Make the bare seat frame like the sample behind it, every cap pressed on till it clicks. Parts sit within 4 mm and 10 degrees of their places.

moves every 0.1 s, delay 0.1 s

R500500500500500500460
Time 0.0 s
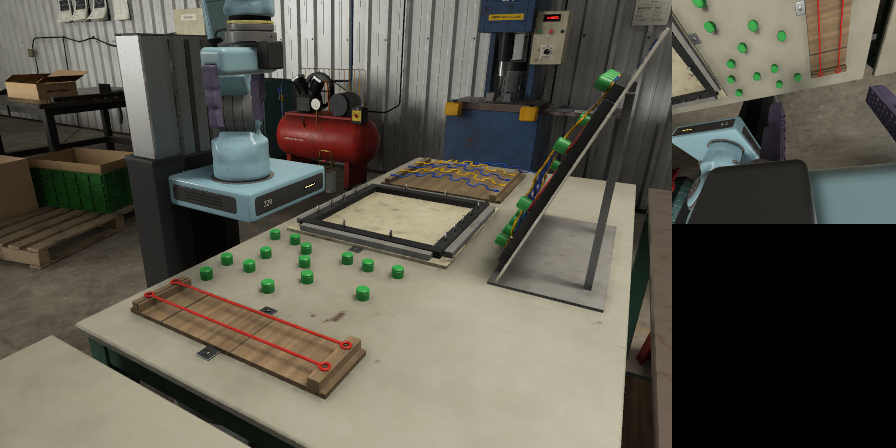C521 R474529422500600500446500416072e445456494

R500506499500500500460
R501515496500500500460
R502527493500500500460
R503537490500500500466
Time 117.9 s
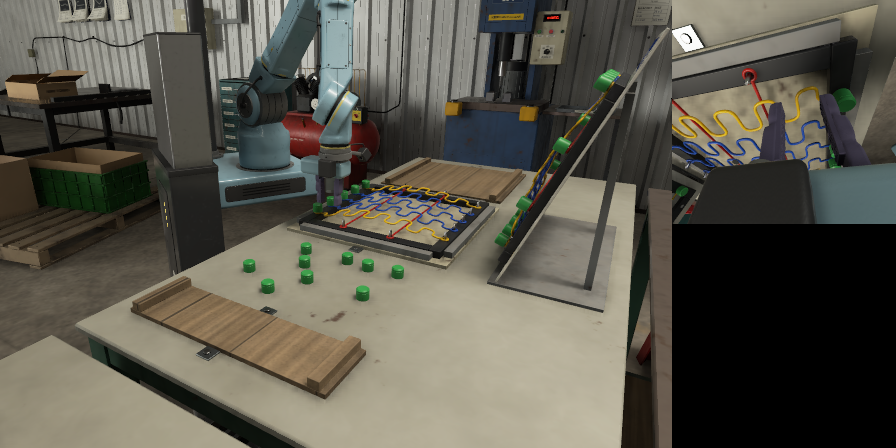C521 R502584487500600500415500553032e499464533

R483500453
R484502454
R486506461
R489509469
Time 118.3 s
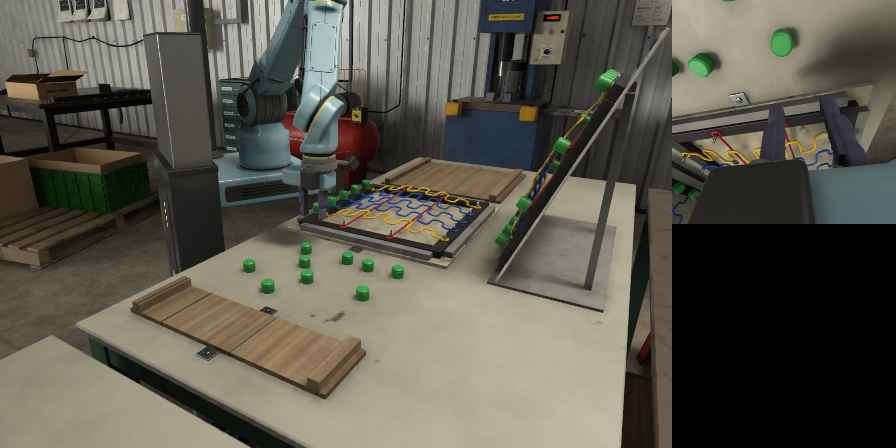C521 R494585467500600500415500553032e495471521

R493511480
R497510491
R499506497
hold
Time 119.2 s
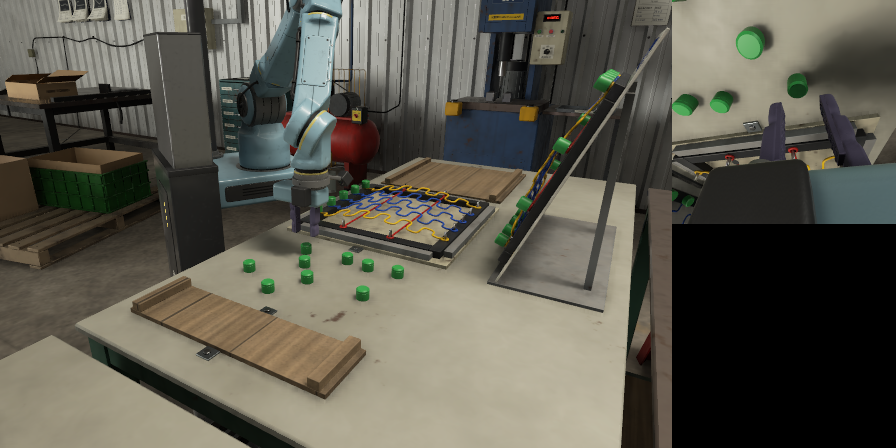C521 R491590460500600500415500553032e494478513

R499516501
R499513500
R499508500
R500504501
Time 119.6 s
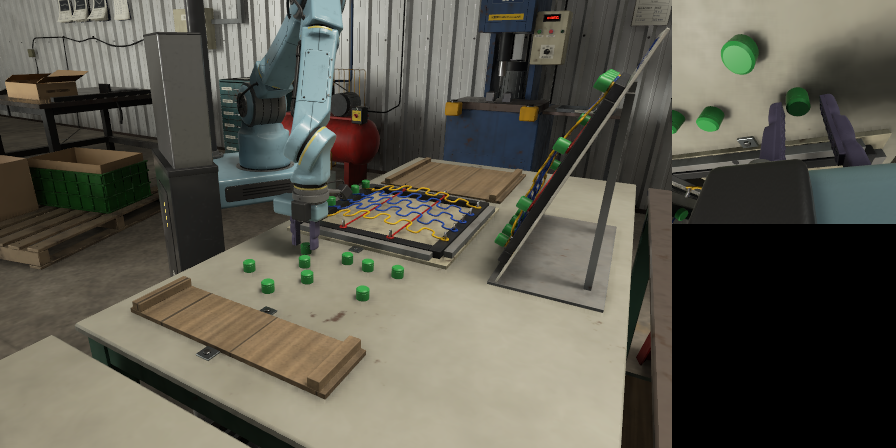C521 R491597460500600500415500553032e494482510

hold
R500500500
hold
R500500500500500500468
hold
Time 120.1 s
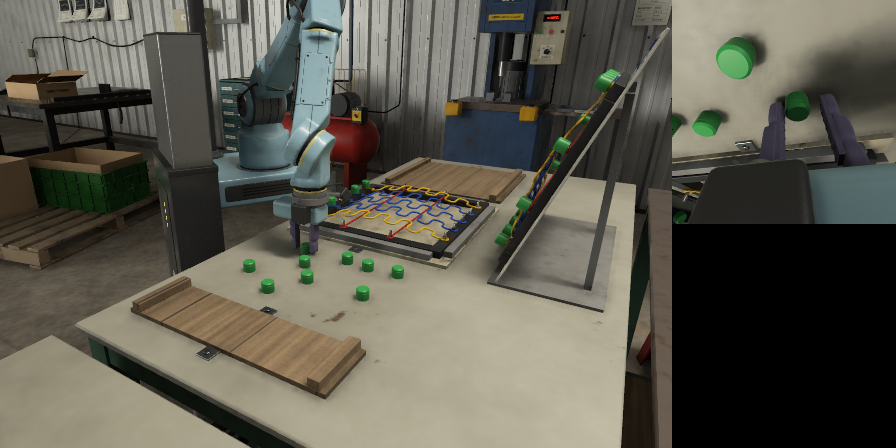C521 R490598460500600500415500553032e494482509

hold
hold
R500498500
R500490500
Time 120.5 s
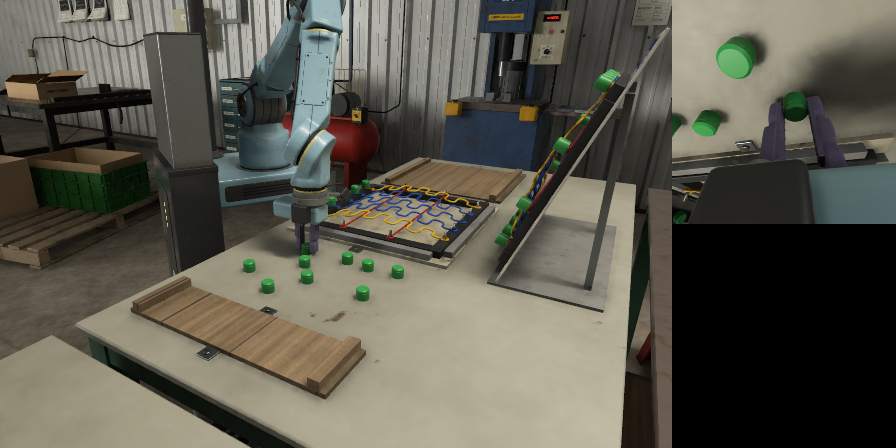C521 R491598460500600500415500553021e494482509

R501480501
R508470508
R516465517
R525474528
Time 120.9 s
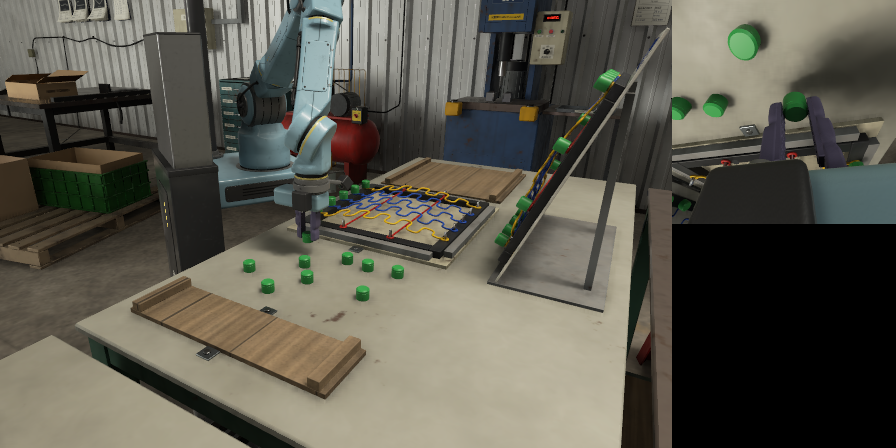C521 R493588463500600499415500553021e496474518

R529488534
R529498533
R524502527
R516506518
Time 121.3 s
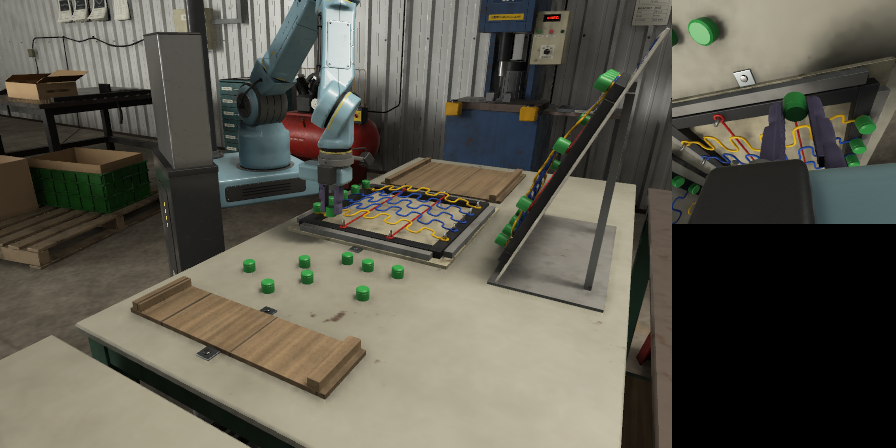C521 R504583474500600499415500553020e501470527

R510508510
R504506505
hold
hold
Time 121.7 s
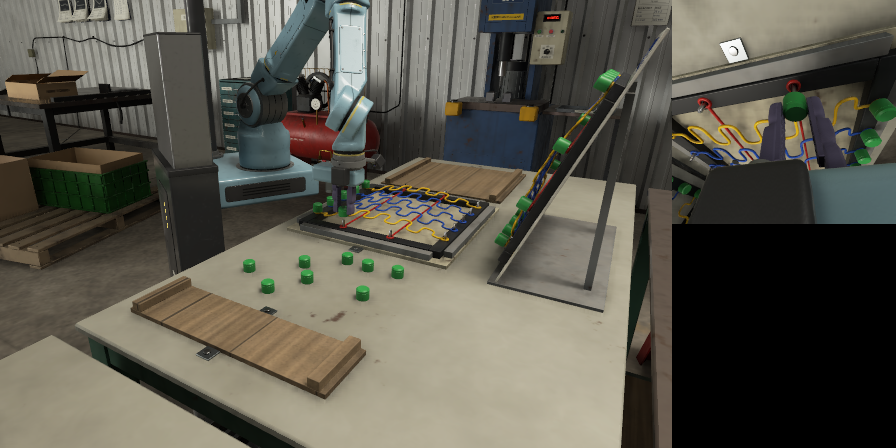C521 R509586480500600500416500554020e504470529

hold
R500501499
R500503499
R500505500
R500505500
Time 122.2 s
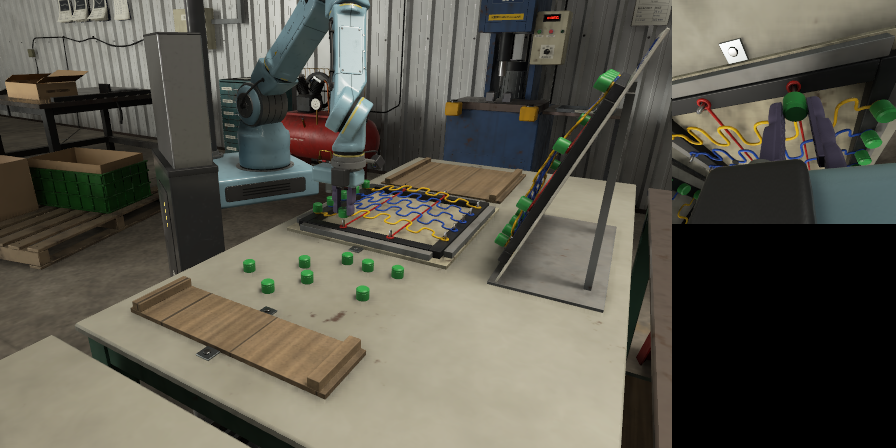C521 R509586480500600500415500553020e504471529

R500505500
R500506500
R500506500
R500506500
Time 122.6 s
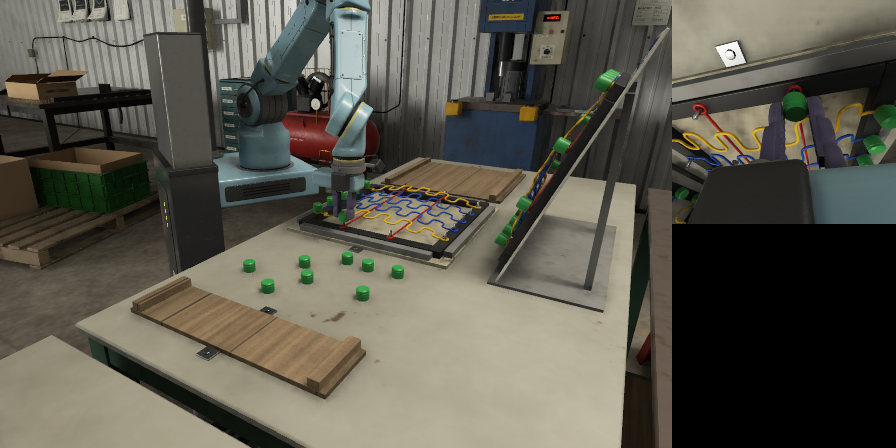C521 R509589480500600500415500553020e505472528

R500506500
R500506500
R500505500
R500505500
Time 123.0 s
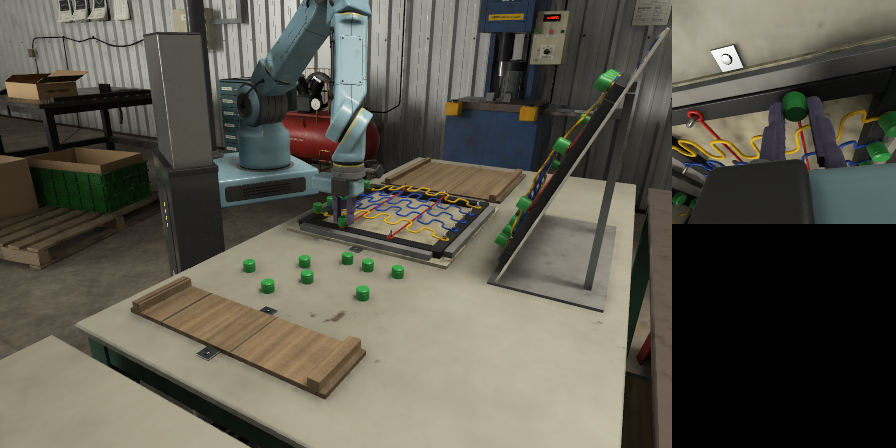C521 R509591480500600500415500553021e505473526

R500506500
R500504500
R500502500
R500500500
R500499500
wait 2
R500499500500500500511
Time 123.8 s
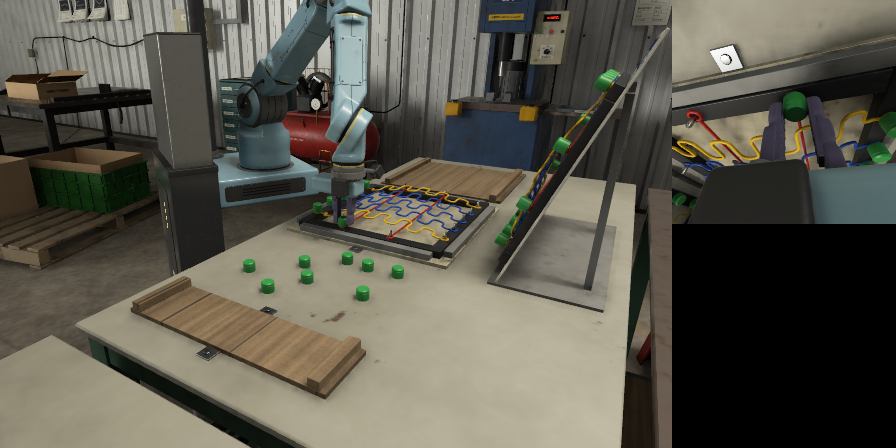C521 R509591480500600500415500553020e505473526

hold
R500499500
hold
R500497500
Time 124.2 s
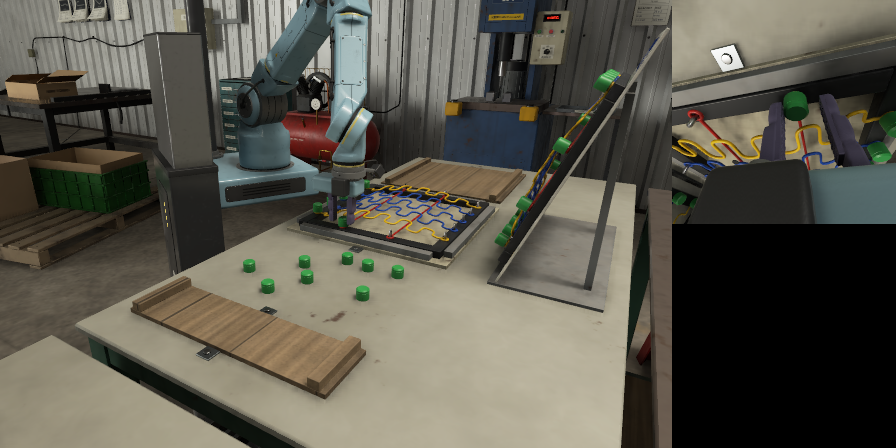C521 R509591480500600499415500553032e505473526

R499489497
R494483492
R481485480
R468490469
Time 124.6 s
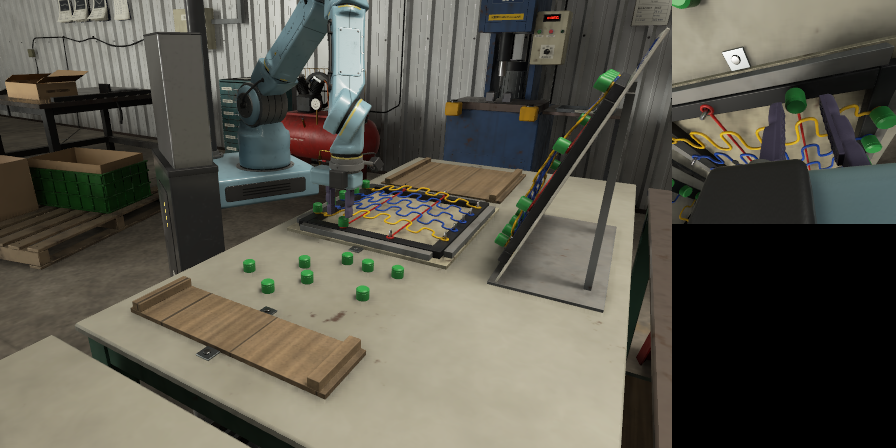C521 R507586477500600499415500553032e504471528

R461495463
R459499462
R460500462
R461500463
